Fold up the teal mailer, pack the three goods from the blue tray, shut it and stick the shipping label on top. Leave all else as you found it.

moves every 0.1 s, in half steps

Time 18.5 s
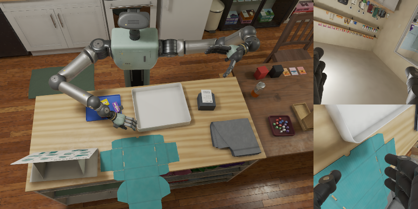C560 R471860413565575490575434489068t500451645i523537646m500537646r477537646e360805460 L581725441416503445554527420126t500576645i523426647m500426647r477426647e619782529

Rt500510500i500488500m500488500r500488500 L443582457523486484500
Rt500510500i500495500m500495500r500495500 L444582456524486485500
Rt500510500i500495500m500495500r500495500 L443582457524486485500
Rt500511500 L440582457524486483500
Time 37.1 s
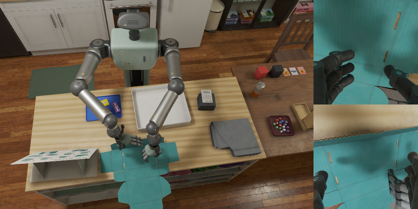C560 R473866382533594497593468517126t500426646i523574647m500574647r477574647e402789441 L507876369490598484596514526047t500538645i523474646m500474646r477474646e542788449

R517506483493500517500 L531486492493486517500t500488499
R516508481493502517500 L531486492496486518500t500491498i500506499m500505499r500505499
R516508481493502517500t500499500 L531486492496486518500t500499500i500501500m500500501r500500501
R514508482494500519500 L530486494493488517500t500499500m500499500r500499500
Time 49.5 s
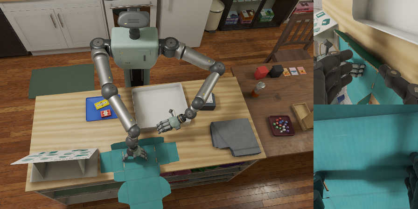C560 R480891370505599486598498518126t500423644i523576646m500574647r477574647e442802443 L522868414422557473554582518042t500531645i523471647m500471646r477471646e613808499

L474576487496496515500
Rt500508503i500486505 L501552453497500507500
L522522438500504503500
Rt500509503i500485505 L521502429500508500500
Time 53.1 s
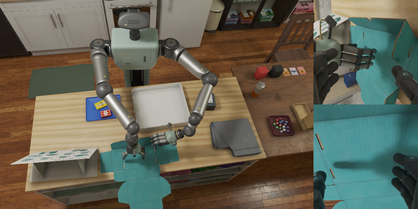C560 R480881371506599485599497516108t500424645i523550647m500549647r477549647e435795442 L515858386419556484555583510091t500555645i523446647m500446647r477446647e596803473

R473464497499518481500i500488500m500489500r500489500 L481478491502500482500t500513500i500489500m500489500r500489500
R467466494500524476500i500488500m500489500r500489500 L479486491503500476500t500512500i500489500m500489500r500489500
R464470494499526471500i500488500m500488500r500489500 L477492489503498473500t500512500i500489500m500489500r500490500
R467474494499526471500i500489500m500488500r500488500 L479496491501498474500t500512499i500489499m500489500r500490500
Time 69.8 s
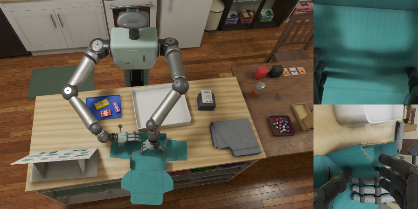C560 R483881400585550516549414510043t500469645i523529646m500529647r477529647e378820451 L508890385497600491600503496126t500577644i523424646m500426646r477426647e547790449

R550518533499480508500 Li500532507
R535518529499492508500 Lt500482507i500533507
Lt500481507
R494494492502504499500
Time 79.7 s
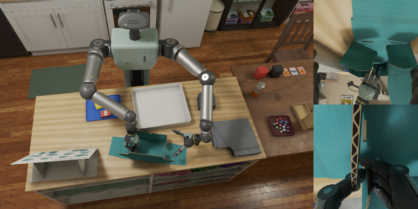C560 R475887384500593463600500499000t500493644i523499643m500508647r477504646e412794440 L546872392426567505489496401126t500586639i523413640m500413640r477414641e589791467

Li500484488m500484488
hold
hold
Lm500499499
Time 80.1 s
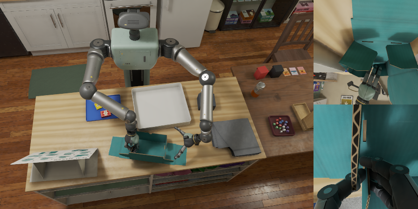C560 R475887384500593463600500499000t500493644i523499643m500508647r477504646e412794440 L546872392426567505489496401126t500602626i523398629m500398629r477398629e589791467

L494502499
L476520487497504500500
L459538477494508499500
L451544479490502500500
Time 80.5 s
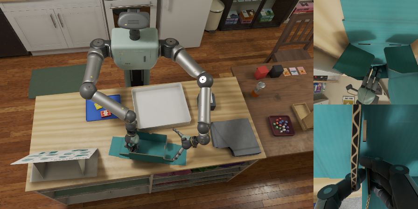C560 R475887384500593463600500499000t500493644i523499643m500508647r477504646e412794440 L542877389427568507486495401126t500602625i523398629m500398629r477398629e584795464

L454540486487494499500
L460536496486490500500
L467528494486488500500
L477516485
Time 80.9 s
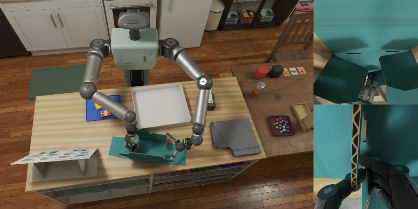C560 R475887384500593463600500499000t500493644i523499643m500508647r477504646e412794440 L533885386426568495492485401126t500602625i523398629m500398629r477398629e587801466

Rt500511494m500485493 L485506476500498500500t500498501i500502501m500502501r500502501
L484506477507506500500t500497502i500501501m500501501r500501501
L484510487512512499500t500495504i500502502m500502502r500503502
L480510497514516500500t500500501i500501500m500501500r500501501
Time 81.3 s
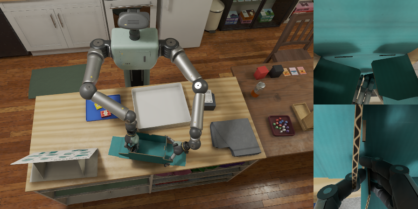C560 R475887384500593463600500498000t500493644i523499643m500508647r477504646e412794440 L531887382426568501488489401126t500600627i523399630m500399630r477398629e577804459

L483510504516518498500i500501500m500501500r500502501
L487506506t500502499r500502501
Lt500498502i500501501m500501501r500501500
L501494504t500494505i500505503m500505503r500498499
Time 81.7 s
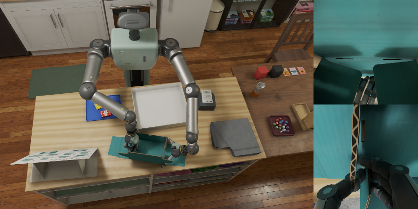C560 R475887383500593463600500498000t500493644i523499643m500508647r477503646e412794440 L529889382427567512480496402126t500600627i523402631m500401631r477401631e568807455

L502494503t500491507i500509505m500509505
Rt500511495m500484493r500495498 L504492502t500489509i500511507m500511507
L504492502t500494505i500511508m500511508
L505492504t500501499i500512508m500511508
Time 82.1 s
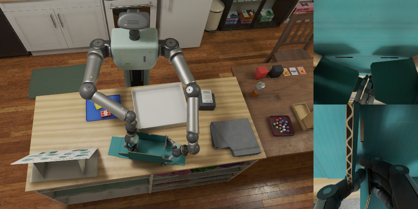C560 R475887384500593463600500498000t500493644i523499643m500508647r477503646e412794440 L530888382427567512481496402126t500592635i523412638m500412638r477398629e568807455

L503494505i500512508m500512508
L500496507t500501499i500508504m500504502r500499499
L497498507500498500500t500490506i500503501m500503501r500502502
L497498507500496500500t500483510i500505501m500505501r500505504
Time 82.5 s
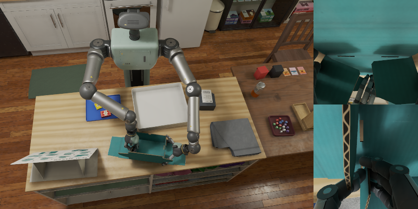C560 R475887384500593463600500498000t500493644i523499643m500508647r477503646e412794440 L531887383427568512481497402126t500592634i523420643m500420643r477398629e569806455

L497498510t500479511i500508503m500509503r500508506
L498500511500496500500i500510504
L496502512t500481508i500511504m500507503r500508504
L496502512500498500500t500483507i500511504m500506503r500509505
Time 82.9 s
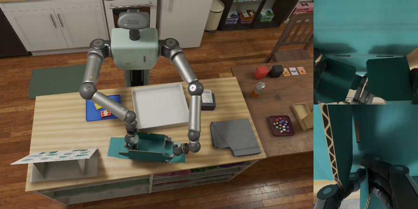C560 R475888384500593463600500498000t500493644i523499643m500508647r477503646e412795440 L531886384427568510484497401126t500581641i523423644m500428646r477405634e573804457

L496504512500496500500t500479508i500515506m500510504r500513506
L496504512t500477509i500519506m500512503r500515508
L496504512499498498500i500520506r500512507
L496506512499498498500i500520505m500504500r500508504
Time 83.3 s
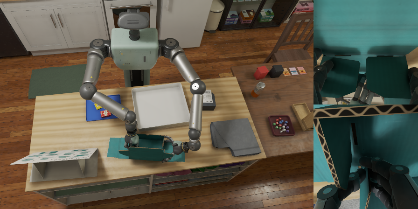C560 R475888384499593463600500498000t500493644i523499643m500508647r477503646e412795440 L530886385426567507487496401122t500579643i523424645m500439650r477413638e576803459

L496506512500498500500t500480507i500516504m500498499r500504502
Rm500483491r500496498 Lt500483506i500514504m500496499r500502501
Lt500485506m500499500r500500501
Lt500486505
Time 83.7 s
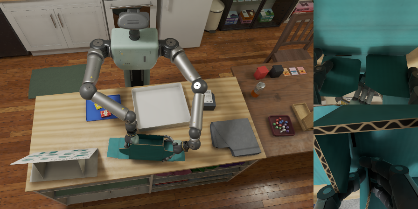C560 R475888384499593463600500498000t500493644i523499643m500508647r477503646e412795440 L530886385426567506489496401123t500578643i523425645m500438649r477413638e578803460

Lt500487505m500500499r500501500
Lt500488505i500515505r500501500
Lt500489505i500514504m500499500
Li500515505
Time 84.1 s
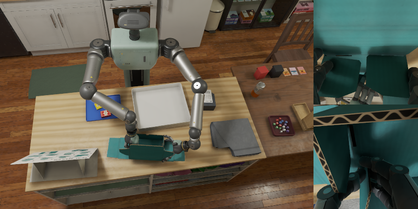C560 R475888384499593463600500498000t500493644i523499643m500508647r477503646e412795440 L530886386426567506489496401124t500579643i523425645m500438648r477412637e578803460

Li500516505
Lt500486505m500501500
Li500517504
Rr500497499 Lt500485505
Li500517505m500502501
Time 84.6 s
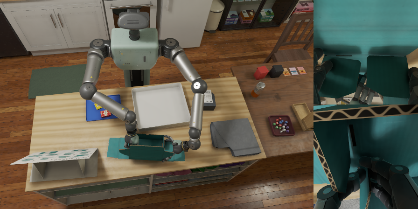C560 R475888384499593463600500498000t500493644i523499643m500508647r477503646e412795440 L530886386426567506489497401125t500580643i523426645m500437648r477412637e578803459

Lt500486506i500516505r500499500
Lt500487505i500515504
Lt500488505i500516505r500499499
hold
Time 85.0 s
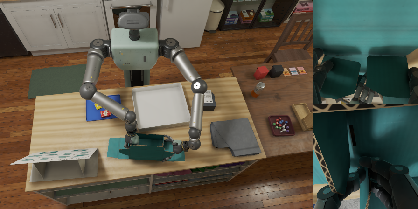C560 R475888384499593463600500498000t500493644i523499643m500508647r477503646e412795440 L530886386426567506489497401124t500580643i523426645m500438649r477410637e578803459

hold
hold
Lt500486505i500517504m500503500r500501501
hold
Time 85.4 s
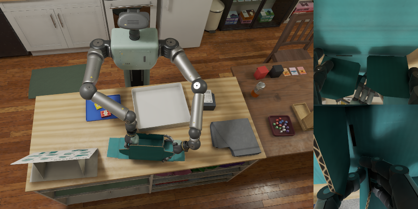C560 R475888384499593463600500498000t500493644i523499643m500508647r477503646e412795440 L530886386426567506488497401124t500580643i523426646m500439649r477410636e578803459

L495504506t500494503i500508503m500501500
L495502506t500501500i500500501m500498500r500500499
L492500506i500499500r500499499
L492496506t500499500m500497500r500499499
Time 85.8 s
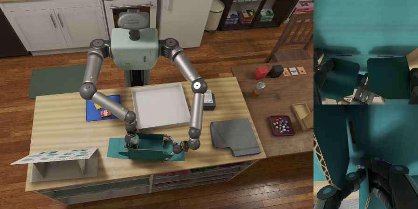C560 R475888384499593463600500498000t500493644i523499643m500508647r477503646e412795440 L530886386426567507488497401126t500583642i523425646m500438649r477409635e578802459

L489494505t500499500i500499500r500498499
Rt500511495m500482491r500498499 L491492504t500500499i500498500m500498501r500498499
L491496504t500505497i500495498m500493499r500494497
L488504504t500508494i500490493m500483493r500489493
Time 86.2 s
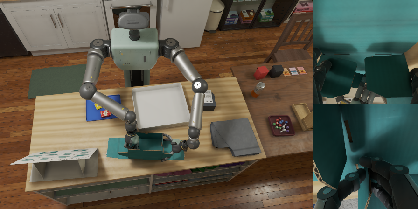C560 R475888384500593463600500498000t500493644i523499643m500508647r477503646e412795440 L528885386426567506488496401126t500583641i523422645m500433649r477405633e579802460

L485508503t500508494i500489492m500484492r500489492
L487508502t500505496i500493494m500485491r500495496
L490506503t500502499i500497498m500489493
Lr500501501
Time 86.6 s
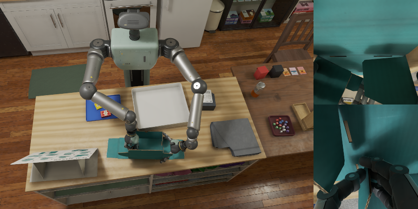C560 R475888384500593463600500498000t500493644i523499643m500508647r477503646e412794440 L526887387426567507488496401126t500590636i523413638m500415640r477396627e578803459

Li500499500m500497498
L496500501499498498500t500496503
Lt500484509i500503502m500504503r500506504
Li500507505m500508505r500511507
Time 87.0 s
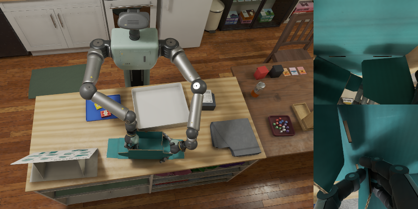C560 R475888384500593463600500498000t500493644i523499643m500508647r477503646e412795440 L526887387427568507487497401126t500586639i523412638m500413638r477396627e577803459

L498498501t500486506i500511507m500510507r500514509
Lt500503499i500513508m500511507r500513509
Lt500506497i500515506m500511504r500499500
Rm500481490r500499500 Li500516505m500507502r500499499
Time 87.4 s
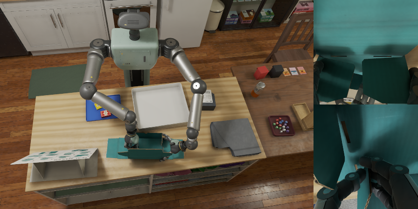C560 R475888384499593463600500498000t500493644i523499643m500508647r477502646e412795440 L527887387427567508487498401126t500581642i523417642m500425646r477403632e577803459

Lt500503498i500504502m500504501
Lt500498501i500499500m500502500r500499499
Rt500510495m500482490r500495497 Lt500486507i500504502m500505502r500502502
Lt500489505i500504501m500503501r500501501
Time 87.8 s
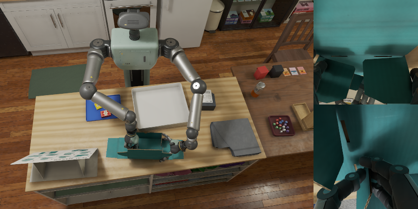C560 R474888384499593463600500498000t500492644i523499643m500508647r477502646e412795440 L526887386427568508487497401126t500580642i523417642m500429647r477401631e577803459

L497502502t500490505i500506503m500505501r500505503
Li500508505r500506504
Lt500492503i500510505
Lm500503501
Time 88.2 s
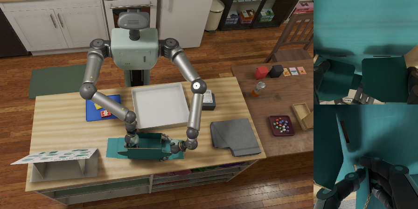C560 R475888384499593463600500498000t500492644i523499643m500508647r477501645e412795440 L526887386427568507488497401126t500577644i523417642m500433647r477403632e577803459

L498502504t500491504i500511505m500503501r500506504
Lt500491504i500513505m500504501r500507504
L498500501t500489504
L498500501t500488504i500514506r500506504
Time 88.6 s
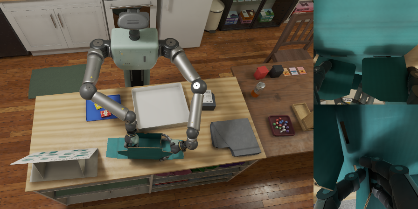C560 R475888384499593463600500498000t500492644i523499643m500508647r477501645e412795440 L527887386427567507488497401122t500576645i523417642m500436648r477405633e577803459

L498500501
Lt500488504i500516506m500502500
hold
L501498502t500487504i500518507m500503501r500507504
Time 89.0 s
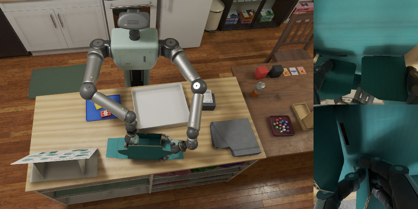C560 R475888384499593463600500498000t500492644i523499643m500508647r477500645e412795440 L527887386426567507488497401118t500574645i523417642m500438648r477405633e577803459

Rt500511495r500498499
Lt500486504i500519507r500507504
Lt500485504i500519507m500502500r500506504
hold
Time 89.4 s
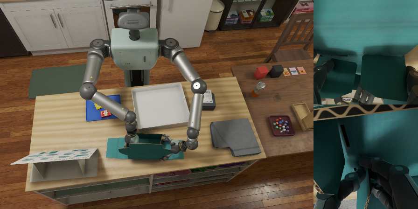C560 R475888384499593463600500498000t500492644i523499643m500508647r477501645e412795440 L527886386426567507488497401115t500572646i523418642m500439649r477407634e577803459

Rm500483492 Lt500484505i500521507m500503500r500506504
Rt500505498m500492496r500499499 Li500521508m500503501
Rt500499500m500500499r500501500 Lt500483505i500522508m500503501
Ri500501500m500501500
Rt500499500
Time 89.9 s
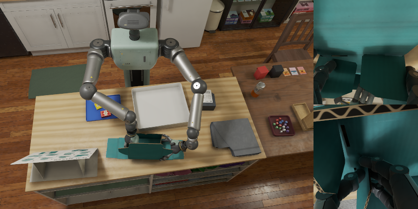C560 R475888384499593463600500498002t500490644i523499643m500510647r477502645e412795440 L527886386426567507488497401112t500572646i523418643m500443650r477407634e577803459

Rt500499500i500502500r500501500
Ri500503500m500501499r500502500 Li500523508
Rt500495500i500507501m500505499r500506500
Rt500489500i500513502m500508499r500513501
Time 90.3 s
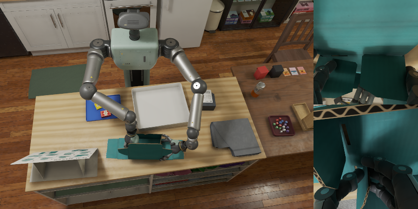C560 R475888384500593463600500498007t500487645i523504644m500512646r477506645e412795440 L527886386426567507488497401112t500572646i523418642m500443650r477407634e577803459

Rt500489500i500514503m500508500r500513502
Rt500493500i500511502m500505500r500510501
Ri500507501 Lt500484505i500524508m500502500r500504503
Rr500503500
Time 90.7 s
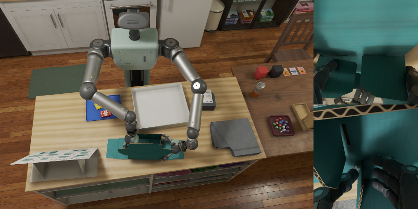C560 R475888384500593463600500498022t500479645i523517646m500519646r477517646e412795440 L527887386426567507488497401111t500573646i523418643m500444650r477407634e577803459

Rt500501500
Rt500499500i500502500m500501500r500502500
R497478507t500496500i500505500m500505500r500505500
R495444511t500495500i500506500m500506500r500506500 Li500526508m500499500r500504502
R476428515502502489500
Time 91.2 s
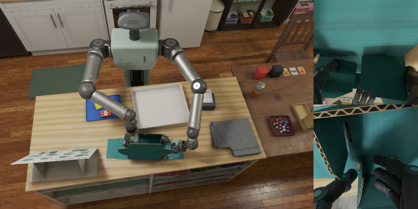C560 R474882385500593463600500498028t500476645i523522646m500522646r477522646e411792440 L527887386426567507488497401110t500573646i523418642m500445650r477407634e577803459

R449436514508506473500
R418452512513510456500e345494537
R399466510515512445500e324514559
R392482513516512442500e325540578
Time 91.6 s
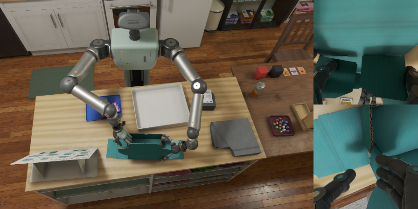C560 R460872387525592470595471490033t500474645i523524646m500525646r477524646e380790448 L527887386427567507488497401111t500573646i523418643m500444650r477407634e577803459

R393498512513510446500e357550585 Lt500484505i500527509m500501500r500503502
R394512506514510451500e385550584
R394522506514510451500e406550582
R417532507511508460500
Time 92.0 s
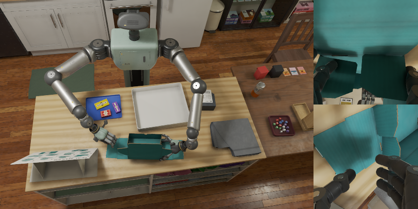C560 R437874389556579476577440478033t500474645i523524646m500525646r477524646e353801467 L527886386427568507488497401111t500573646i523418643m500445650r477407634e577803459

R447552505507504475500
R481552504502502489500
R498526501 L501500502
Lt500485504i500529509r500502501
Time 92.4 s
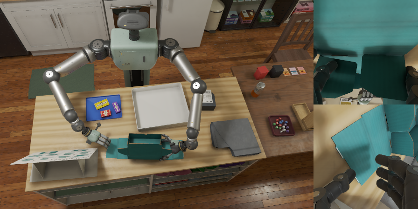C560 R430882390564573476568432475033t500474645i523524646m500525646r477524646e349807472 L527886386427568507488497401111t500573646i523418643m500445650r477407634e577803459

R502498503500500500500
hold
hold
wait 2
R500494503
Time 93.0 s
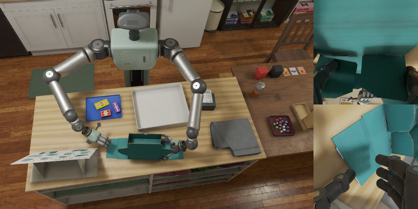C560 R430882390564573476568432475033t500474645i523524646m500525646r477524646e349807472 L527886386427568507488497401110t500573646i523418643m500445650r477407634e577803459

hold
hold
Li500530509r500501501
hold
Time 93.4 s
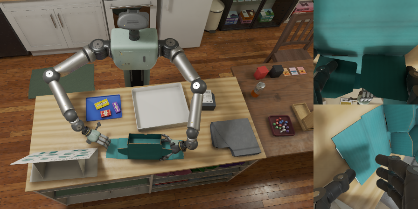C560 R430882390564573476568432475033t500474645i523524646m500525646r477524646e349806472 L527886386427568507488497401110t500573646i523418643m500445650r477407634e577803459

hold
R500510507500496500500
R500524510500490500500
R501528512500488500500
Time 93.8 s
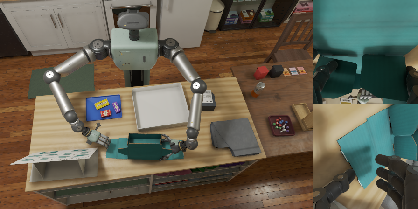C560 R430885391565573480570432478033t500474645i523524646m500525646r477524646e349807471 L527886386427568507488497401110t500573646i523418643m500445650r477406634e577803459

R507524510500488500500
R515512507
R520502503
R517486503
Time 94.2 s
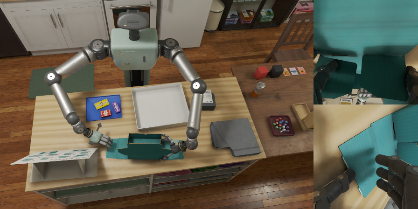C560 R433888392566573482570432481033t500474645i523524646m500525646r477524646e351809469 L527886386427568507488497401110t500573646i523418643m500445650r477406634e577803459

R510472503
R510464503 Lt500484504i500531510m500501500r500503502
R514462502
R520464503
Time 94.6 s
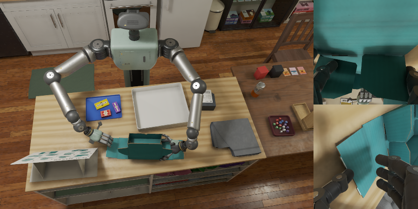C560 R435881392566573482571432481036t500471645i523524646m500525646r477524646e350806470 L527886386427568507488497401110t500572645i523418643m500445650r477406634e577803459

R524466503t500503500 Lt500484504i500532509
R530466504t500504499
R534470503t500506499e513484484
R527480503e511490487
